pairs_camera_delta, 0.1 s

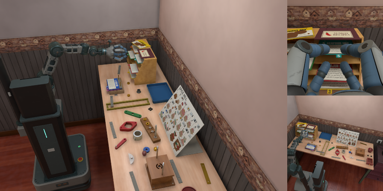R -160 -361 1968, 96 1 28, 3 99 -14, 38, tips 0 -29 158, 29 0 158, 0 28 157, -28 0 157. Base. Camera 1184, 1 -79 -61

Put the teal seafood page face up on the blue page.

position x=+0 y=+3 z=+2 rotation rx=-0.2 ry=-0.1 rz=+0.1 grip=+1 thumb thumb_x=+0 thumb_y=+0 thumb_z=+0 index index_x=+0 index_y=+0 index_z=+0 middle middle_x=+0 middle_y=+0 middle_z=+0 ring ring_x=+0 ring_y=+0 ring_z=+0 | base forward=+0 left=+0 turn_left=+0.0
